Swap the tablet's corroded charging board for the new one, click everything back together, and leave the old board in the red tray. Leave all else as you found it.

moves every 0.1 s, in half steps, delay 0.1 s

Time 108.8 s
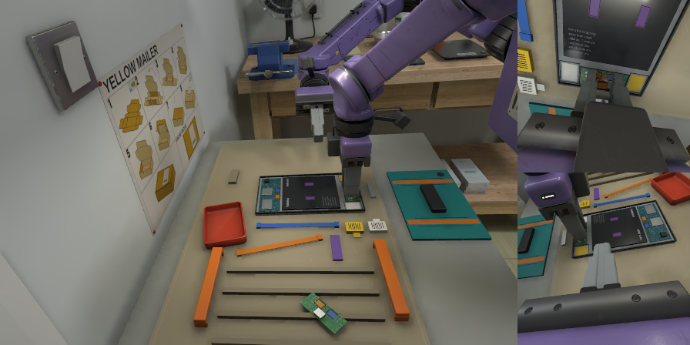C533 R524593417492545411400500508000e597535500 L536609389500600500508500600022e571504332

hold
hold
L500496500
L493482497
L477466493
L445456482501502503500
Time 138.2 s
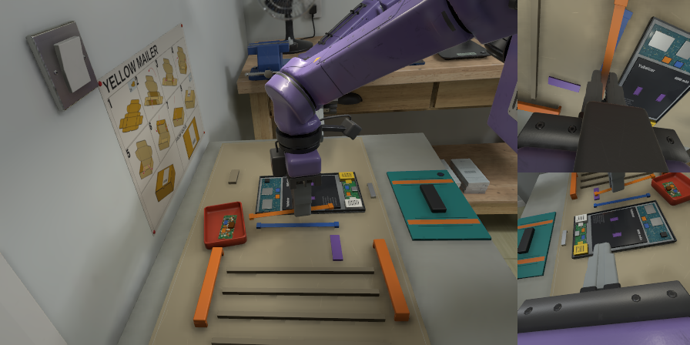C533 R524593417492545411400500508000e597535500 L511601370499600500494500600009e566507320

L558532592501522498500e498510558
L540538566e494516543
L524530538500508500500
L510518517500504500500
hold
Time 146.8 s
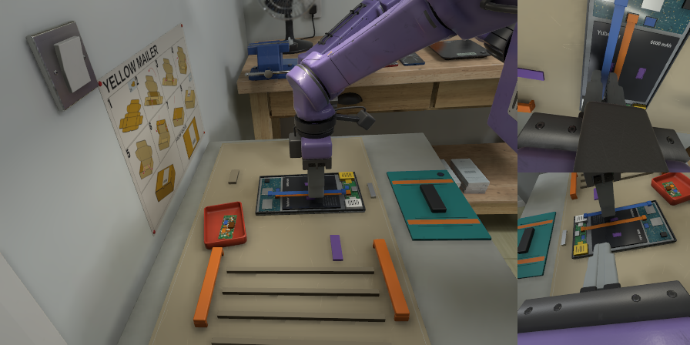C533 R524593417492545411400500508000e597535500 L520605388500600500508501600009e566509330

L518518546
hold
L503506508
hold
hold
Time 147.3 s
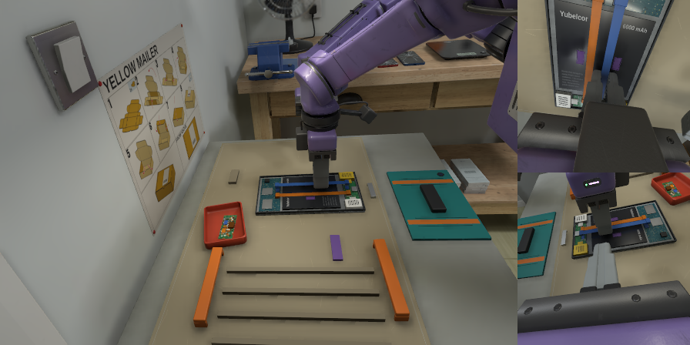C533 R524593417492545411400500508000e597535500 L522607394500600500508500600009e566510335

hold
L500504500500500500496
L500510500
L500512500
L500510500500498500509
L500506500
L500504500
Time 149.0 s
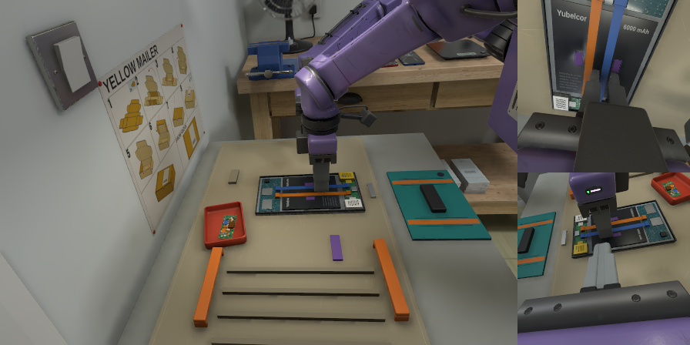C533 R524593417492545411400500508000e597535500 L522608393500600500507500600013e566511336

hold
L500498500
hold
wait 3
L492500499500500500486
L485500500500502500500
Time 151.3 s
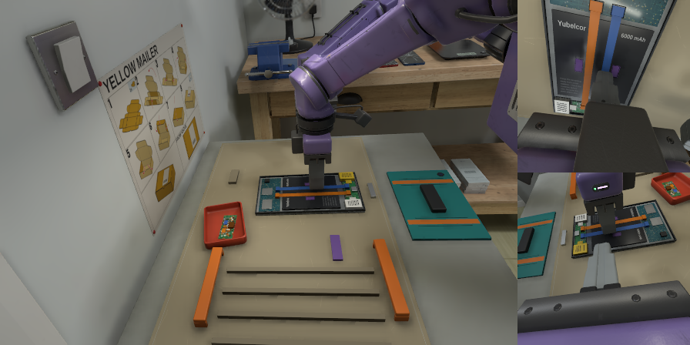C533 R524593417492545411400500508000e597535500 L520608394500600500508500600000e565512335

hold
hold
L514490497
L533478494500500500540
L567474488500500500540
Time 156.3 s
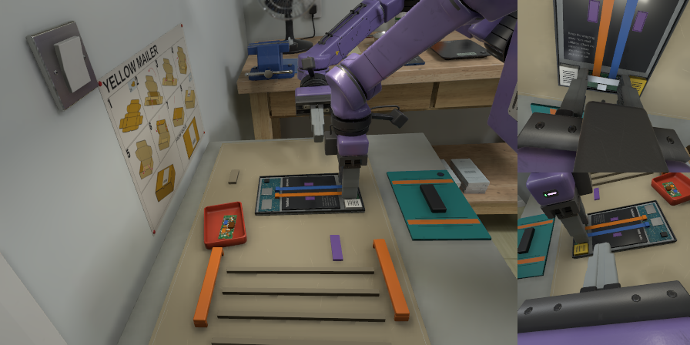C533 R524593417492545411400500508000e597535500 L535608390500600500508500600043e571504332

L500524500
hold
L500516500
L500506500
L500498500
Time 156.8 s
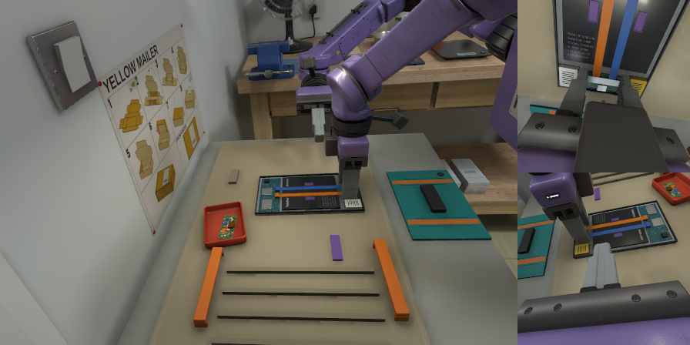C533 R525593417492545411400500508000e597535500 L535609390499600500508500600043e571504333

L500492500e499498491
L500490500
hold
hold
hold
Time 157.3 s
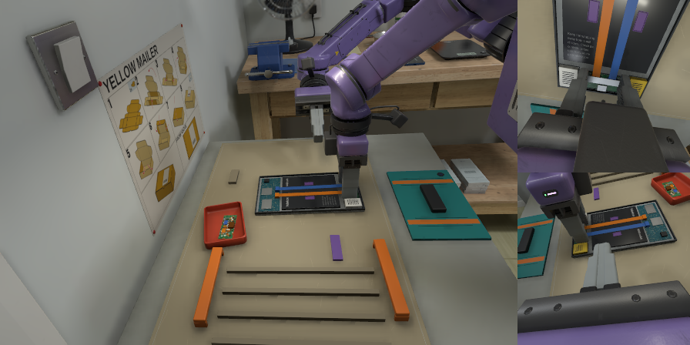C533 R524593417492545411400500508000e597535500 L535608390500600500508500600043e571504332

hold
L500500500
L501502498
L501504498
L501502498499500502510
L502500501500500500504
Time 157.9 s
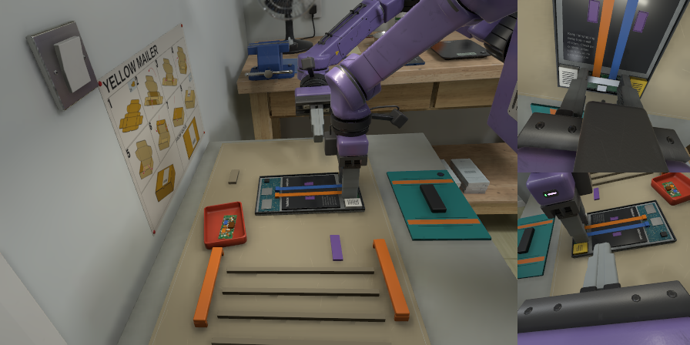C533 R524593417492545411400500508000e597535500 L535609390500600500508500600051e571504332

L501496498
L497482490
L492468477
L481462445
L469462410
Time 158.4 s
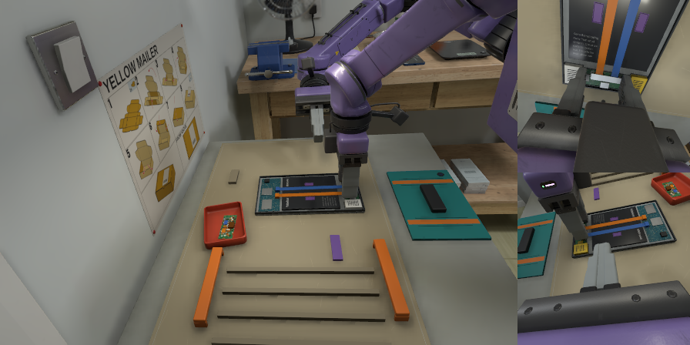C533 R524593417492545411400500508000e597535500 L534605387500600500508500600047e572502329

L460474379500502500500e506486403
L454486361500502500515e503494396
L453504358e500506399
L455518366500502500500e497512410
L463530393e492518434
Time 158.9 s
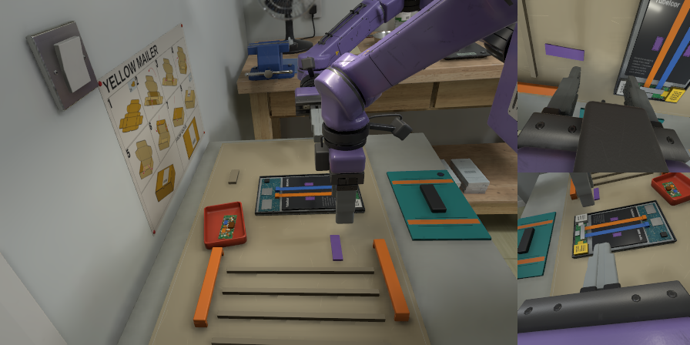C533 R524593417492545411400500508000e597535500 L526602365500600500509500600062e572501314

L475536423
L486530455
hold
hold
hold
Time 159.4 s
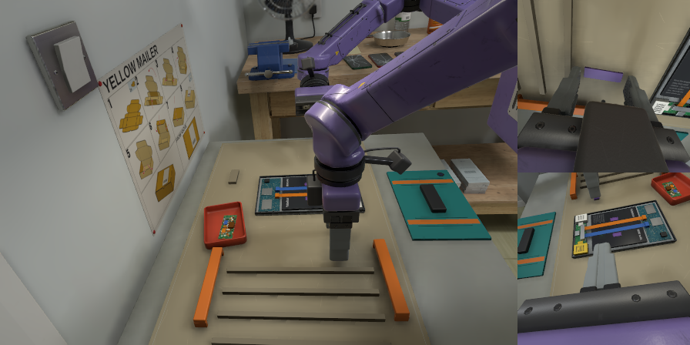C533 R524593417492545411400500508000e597535500 L522607353500600500510500600062e571503305

hold
L500506500
L500512500
L500518500
L500518500
hold
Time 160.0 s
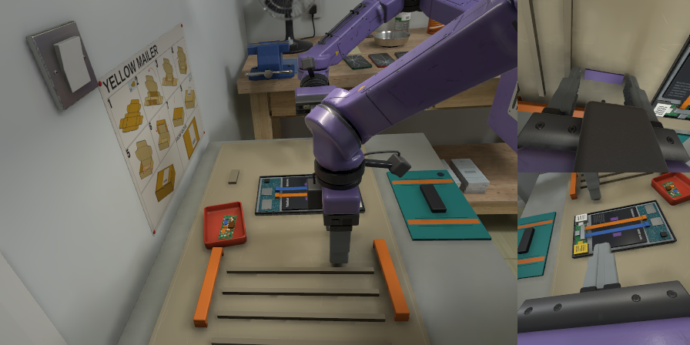C533 R524593417492545411400500508000e597535500 L522609353500600500510500600062e570504305

hold
hold
hold
L500500500500498500460
L500500500500498500460
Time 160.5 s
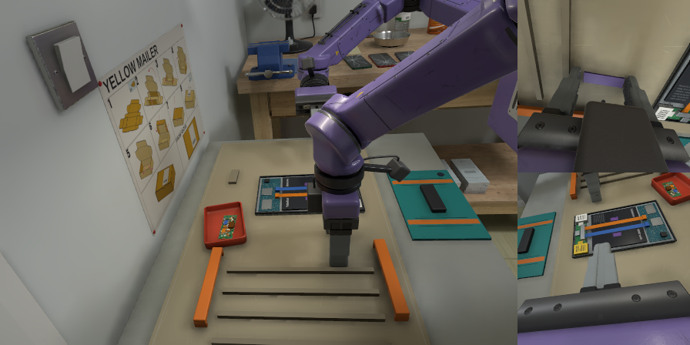C533 R524593417492545411400500508000e597535500 L522610353500600500510500600062e570505306

L500500500500500500460
L500500500500500500490
L500492506500500500490
L497478518500500500490
L493464545
L488458579
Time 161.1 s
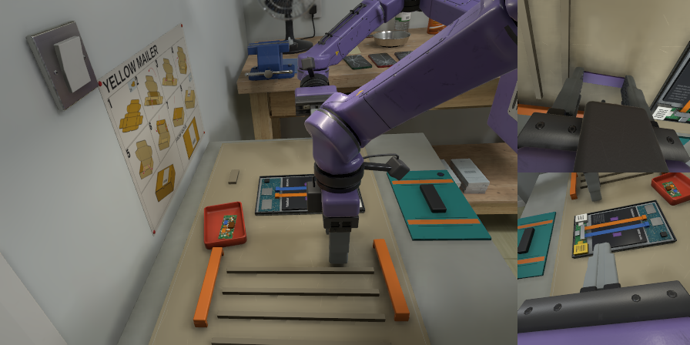C533 R524593417492545411400500508000e597535500 L522609354500600500509500600055e570504307

L484462610e484508571
L479472634500498500500e475520589
L477486644
L477500644
L482514626
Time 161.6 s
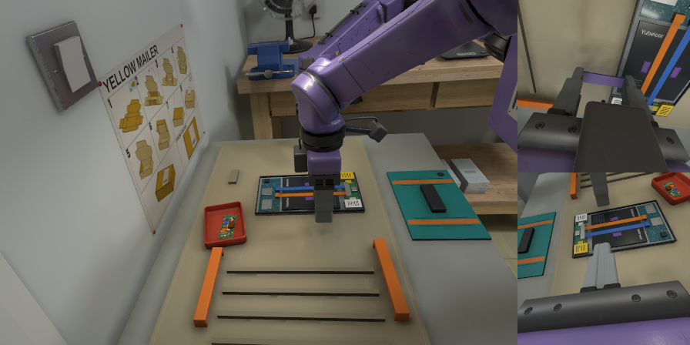C533 R524593417492545411400500508000e597535500 L518603375500600499508501600055e566507324

L487526596
L492528564
L496522533
hold
hold
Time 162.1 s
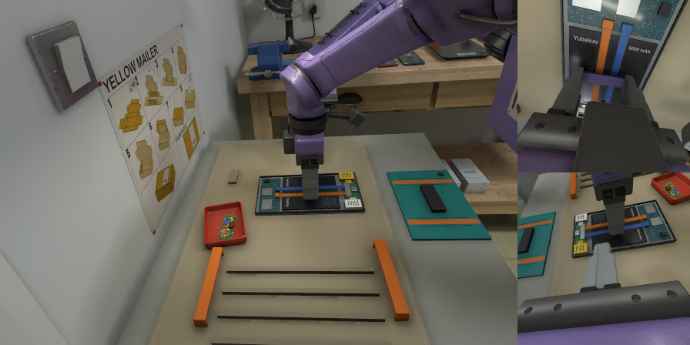C533 R524593417492545411400500508000e597535500 L516607391500600500508500600055e564513334

hold
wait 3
L501502498
L501504498
L500506500
L500508500
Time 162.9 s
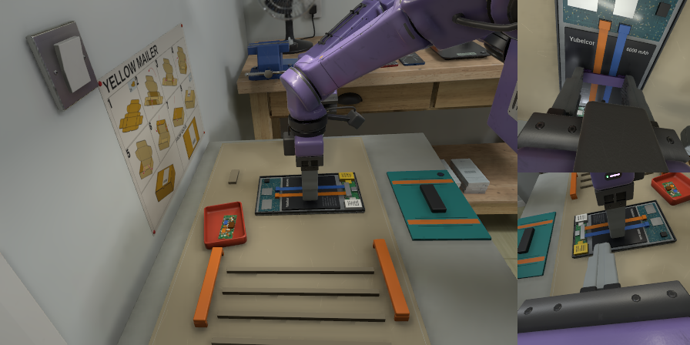C533 R524593417492545411400500508000e597535500 L516608391500600500508500600055e563513334

L500512500
L500518500
L501526498
L501532498
hold
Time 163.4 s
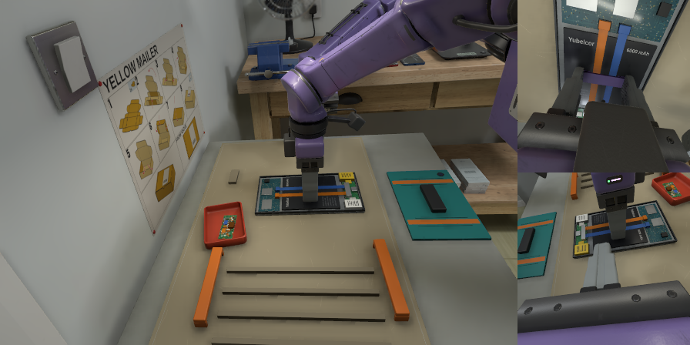C533 R525593417492545411400500508000e597535500 L516608391499600500508500600055e563514335

hold
L500522500499500497500
L500512500
L500504500
L500498500
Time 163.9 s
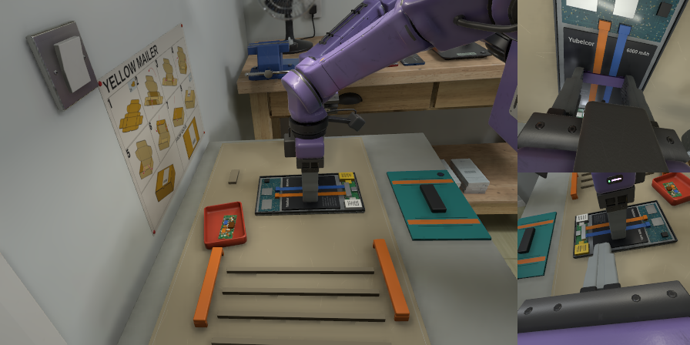C533 R525593417492545411400500508000e597535500 L516609391499600500508500600055e563514335

L500496500
hold
hold
hold
hold
L501498498
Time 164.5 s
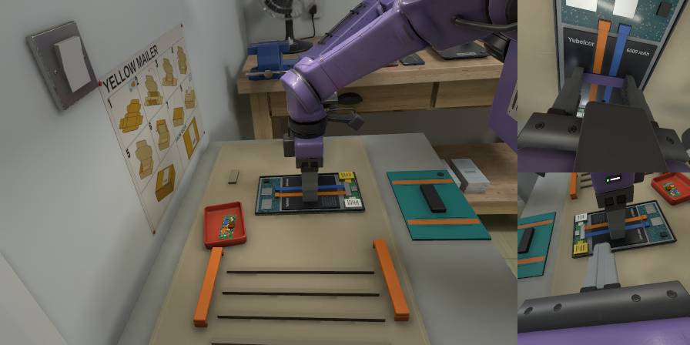C533 R524593417492545411400500508000e597535500 L516608391500600500508500600055e563513335

hold
L501500498
Le495504496
L500500500
L500500500500500500510
L500500500500500500507
hold
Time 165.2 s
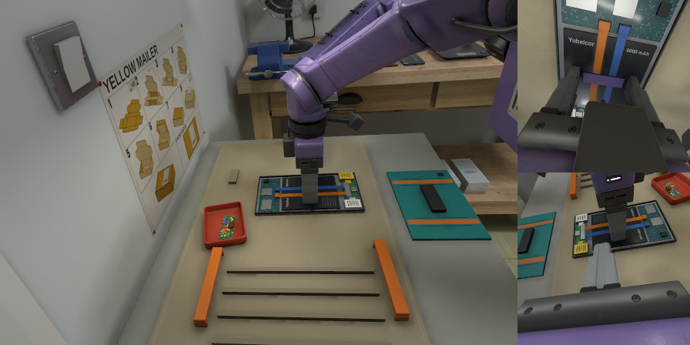C533 R524593417492545411400500508000e597535500 L516608391500600500508500600065e563514334

hold
L503498499
L510486497498506499500
L523472496500518500500
L549464491500538500500
L576464487500560500500
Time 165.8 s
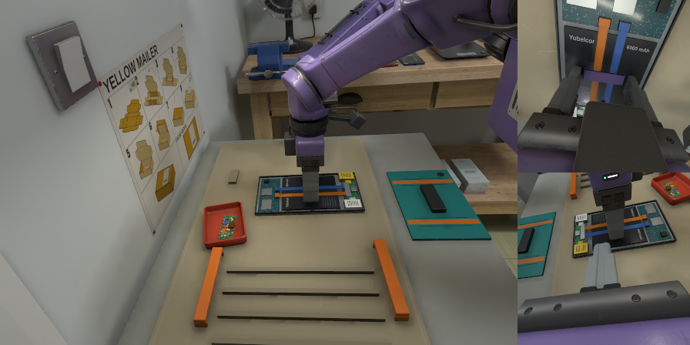C533 R524593417492545411400500508000e597535500 L517606391500600500513500599062e564511332

L600472482500576500500e523460442
L611480480500586500474
L616488480501592498500
L618494480498594499500
L620500481498594499500e511488446
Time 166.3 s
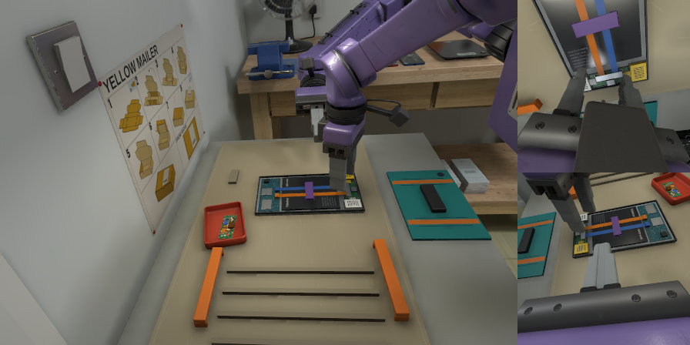C533 R524593417492545411400500508000e597535500 L534602388499600500554500584035e568505323

L620502481498594499500
L620508479499594497500
L618512479501594498500
L616518480501592498500
L609524481500586500500e490510481
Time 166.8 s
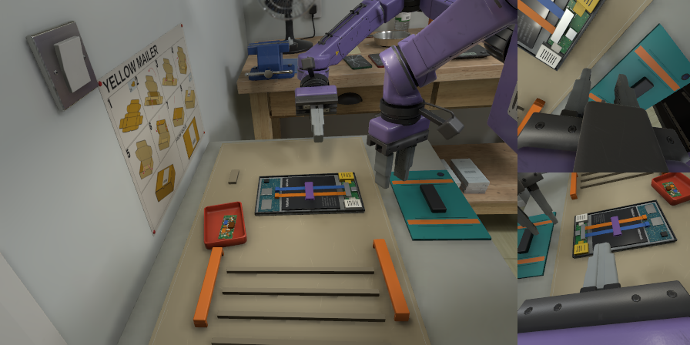C533 R524593417492545411400500508000e597535500 L556602384500600500593500536036e570503314

L588532484498570499500
L565534489498550499500
L539526494501530498500
L519516497
hold
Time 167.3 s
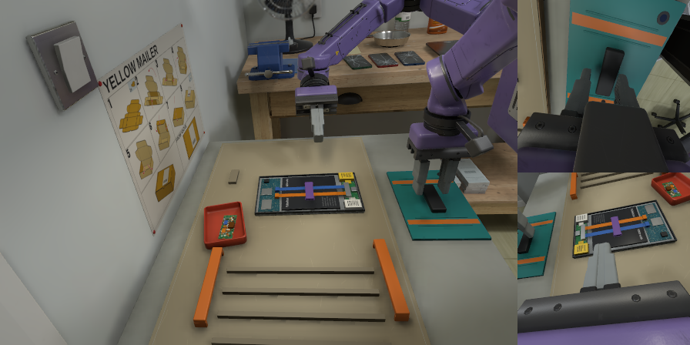C533 R524593417492545411400500508000e597535500 L572608381500600500600500493036e568505313

L503502499
hold
hold
L500508500
L503516499
L503522499
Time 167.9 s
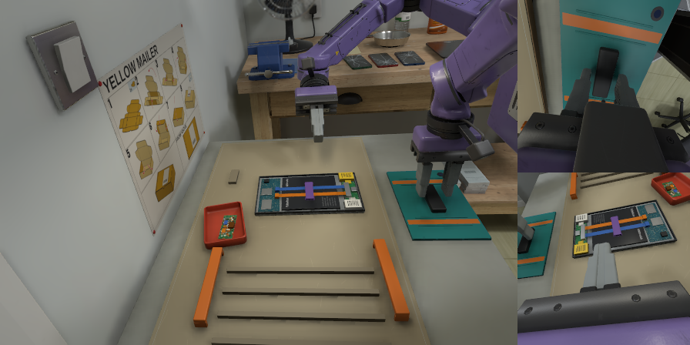C533 R524593417492545411400500508000e597535500 L573609381500600500600500490036e568505313

L503522499
L500518500
L500510500500500500464
hold
hold
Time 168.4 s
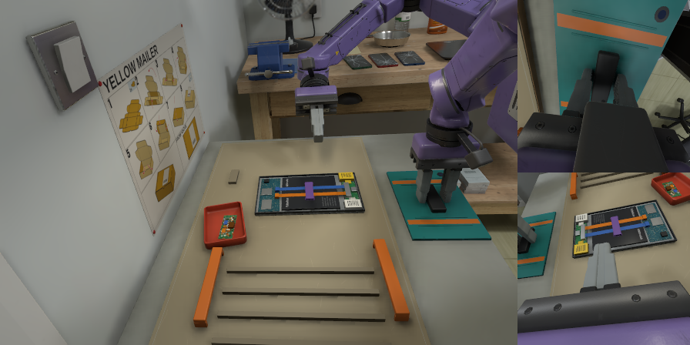C533 R524593417492545411400500508000e597535500 L574612381500600500600500490025e567506315

hold
L498498499
L492484499500494500500
L480466501500486500500
L454450503500464500500
L425444504500442500500e518484481
L401450506498424499500e514486491
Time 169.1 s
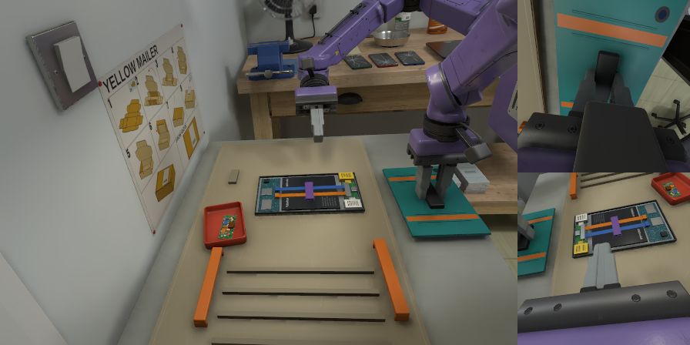C533 R524593417492545411400500508000e597535500 L571609381500600500600500497025e568505313

L387456508500414500500e510490502
L380468508500410500500e507494516
L379474507500406500500e503496525
L377480507500406500500e497500533
L377484507499406502500e494504541
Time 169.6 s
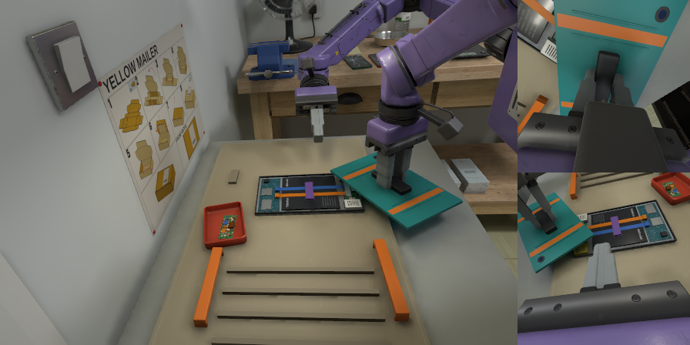C533 R524593417492545411400500508000e597535500 L548600383501600500584499555025e570503314

L377490507499406502500
L379496507499406502500
L380504508502410501500
L387512507502414501500
L407522506501430503500
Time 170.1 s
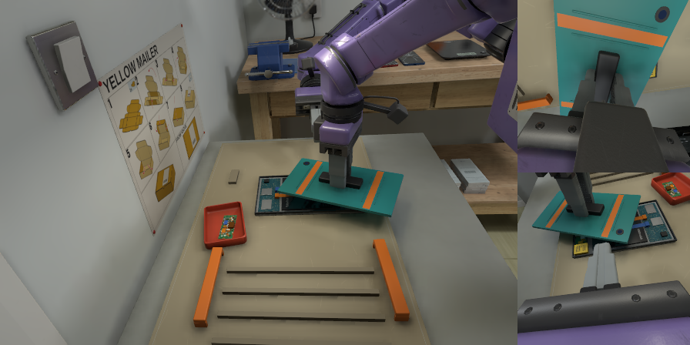C533 R524593417492545411400500508000e597535500 L527599384501600500542500591025e568505322

L431528505499448502500
L460524503499470502500
hold
L494506500
hold
